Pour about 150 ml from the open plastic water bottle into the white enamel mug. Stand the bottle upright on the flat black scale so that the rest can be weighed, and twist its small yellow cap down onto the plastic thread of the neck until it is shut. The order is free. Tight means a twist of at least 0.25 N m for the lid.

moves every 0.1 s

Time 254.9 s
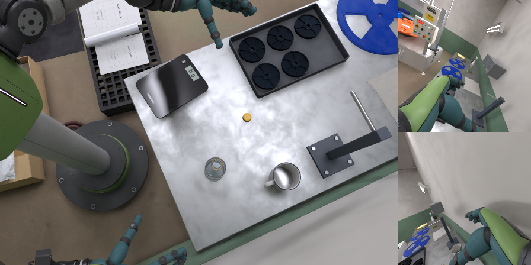C576 R482664236561541568579470447096t515488623i521606624m504606625r487607622l472604602e377715202 L522656350568542440435497424096t515512623i521394624m504394625r487393622l472396602e449691420

hold
L503505497499503500500
L508512493499508500500
L513522487498514500500
L518534481496520499500
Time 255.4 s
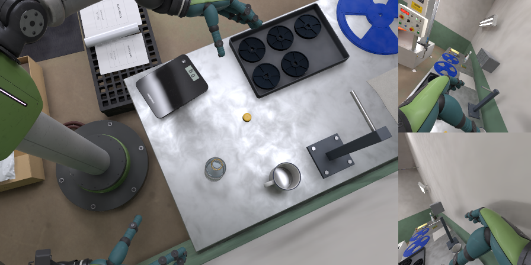C576 R482664236561541568579470447096t515488623i521606624m504606625r487607622l472604602e377715202 L526663345558540429424495435096t515512623i521394624m504394625r487393622l472396602e446697418

L519541479494523498500
L517545480494524497500
L512546481493522496500e477520498
L508548480493519495500e481513501
L504548480493516494500
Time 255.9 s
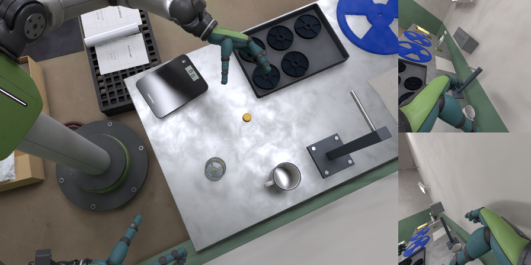C576 R482664236561542568579470447096t515488623i521606624m504606625r487607622l472604602e377715202 L532687333526528408404496471096t515512623i521394624m504394625r487393622l472396602e435711416

L500548479493514494500
L495548479492511494500
L490546478492508494500
L485546477492504495500
L482543476492501495500
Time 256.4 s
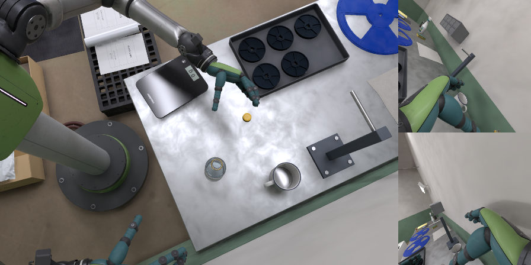C576 R482664236561542568579470447096t515488623i521606624m504606625r487607622l472604602e377715202 L527711321514512402401504487096t515512623i521394624m504394625r487393622l472396602e430713417

L478539476493498497500
L477533478493495498500
L475527477493494499500
L476521478495494500500e453547450
L476519478497493502500e448543443
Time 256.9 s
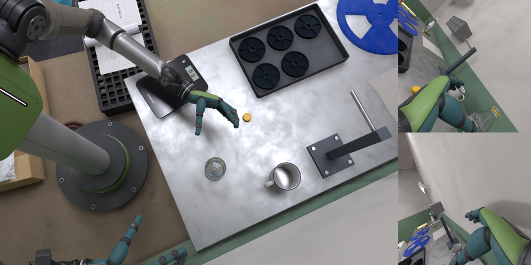C576 R482664237561542568579470447096t515488623i521606624m504606625r487607622l472604602e377715202 L516726310522501402402505478096t515512623i521394624m504394625r487393622l472396602e413732400

L478515479498493503500
L482512481499493503500
L486508484500495502500
L492504491500497501500
hold
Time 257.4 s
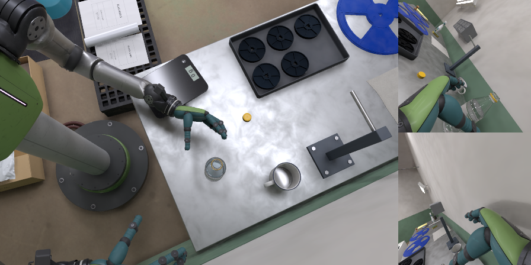C576 R482664236561542568579470447096t515488623i521606624m504606625r487607622l472604602e377715202 L508732301532500405405500468096t515512623i521394624m504394625r487393622l472396602e394743375

hold
L503505494t500499500i500501500m500501500r500501500l500501500
L505511486t500496501i500505501m500505500r500505500l500503502
L508517479t500495501i500506501r500505500
L509519474t500492501i500507501m500505500r500505500
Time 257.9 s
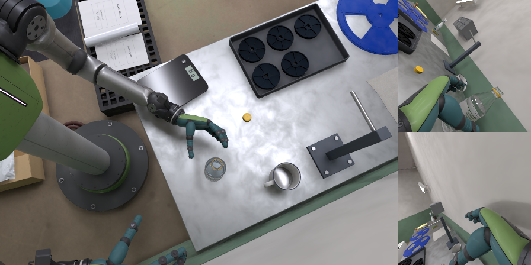C576 R482664236561542568579470447096t515488623i521606624m504606625r487607622l472604602e377715202 L510736296532500405405500468095t515509624i521399625m504398625r488398622l472398603e397744372

L510516472500501500500i500506500m500505500r500505500l500503501
L510511471t500495500i500505500m500505500r500505500l500503502
L510506472t500496500i500504500m500505500r500505500l500501501
L509503473t500495500i500505500m500505500r500505500l500499500
L507501478t500495500m500505500r500505500l501502501
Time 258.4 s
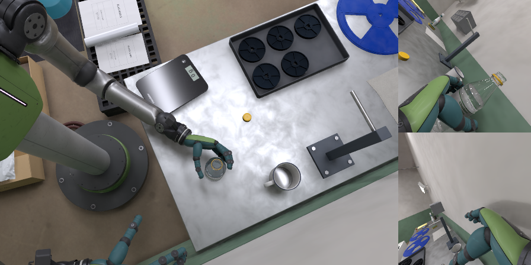C576 R482664236561542568579470447096t515488623i521606624m504606625r487607622l472604602e377715202 L516742279531500405405500469076t515499624i521409625m504406625r488406622l472401605e405745362

L505501484t500495500i500504500m500505500r500505500l501504502
L502501492t500495500i500505500m500505500r500505500
Lt500496500i500505500m500505500r500505500l500504502
Lt500496500i500505500m500505500r500505500l500504502
Lt500496500i500505500m500505500r500505500l500504502
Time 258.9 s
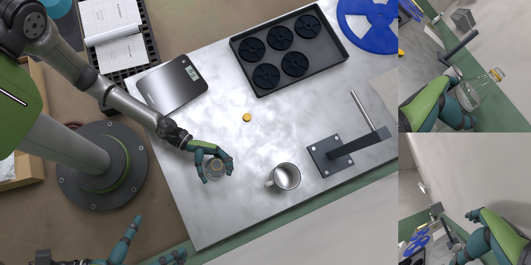C576 R482664236561542568579470447096t515488623i521606624m504606625r487607622l472604602e377715202 L517742276532500405405500468062t515492624i521416625m504414625r488414622l473407608e406745357

Lt500496500i500505500m500505500r500505500l500499500
Lt500496500i500505500m500505500r500505500l500499500
Lt500496500i500505500m500505500r500505500
Lt500496500i500505500m500505500r500505500
Lt500496500i501500500m500505500r500505500
